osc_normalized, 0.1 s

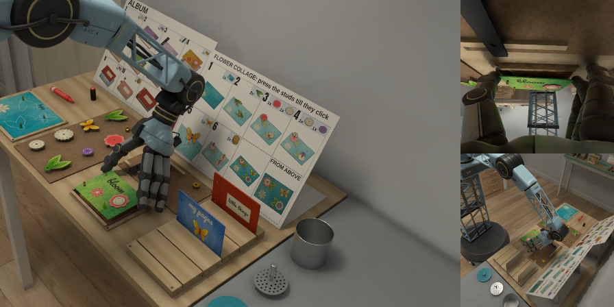R 765 -28 855, -59 8 -81, -15 -99 1, 143, tips 0 -85 176, 30 100 174, 0 81 178, -30 101 175. Base. Camera 110 -757 1666, 67 45 -59, 61 -79 10

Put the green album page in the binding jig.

[0.000, 0.000, 0.000, 0.000, 0.000, 0.000, -0.89, 0.000, -0.007, 0.000, 0.000, 0.000, 0.000, 0.000, 0.000, 0.000, 0.000, 0.000, 0.000, 0.000, 0.000, 0.000]
